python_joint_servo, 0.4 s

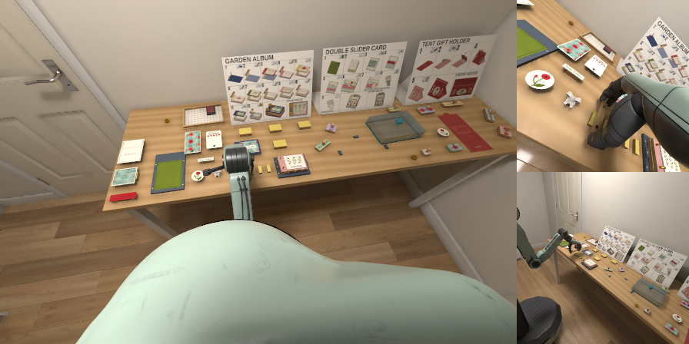R joints 12 5 129 2 -96 -2, 548 -74 47, 2 0 -100, 99 -17 2, 78, tips 19 8 149, 31 105 150, 8 104 149, -13 51 68. Torso joints 553. Base. Head -19 58. Camera 96 -23 720, 51 -18 -84, -33 -94 0
arm.servo_j([0.211, 0.089, 2.245, 0.029, -1.670, -0.030])
arm.gripper.move(0.078)
arm.move_thumb(0.019, 0.008, 0.149)
arm.move_index(0.031, 0.105, 0.150)
arm.move_middle(0.008, 0.104, 0.149)
arm.move_ring(-0.013, 0.051, 0.068)
torso.move(0.553)
base.move(0.000, 0.000, 0.000)
head.move(-0.335, 1.005)

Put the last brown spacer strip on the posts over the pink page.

arm.servo_j([0.402, 0.169, 2.264, 0.149, -1.781, -0.154])
arm.gripper.move(0.063)
arm.move_thumb(0.020, 0.015, 0.149)
arm.move_index(0.031, 0.102, 0.150)
arm.move_middle(0.008, 0.100, 0.149)
arm.move_ring(-0.013, 0.052, 0.067)
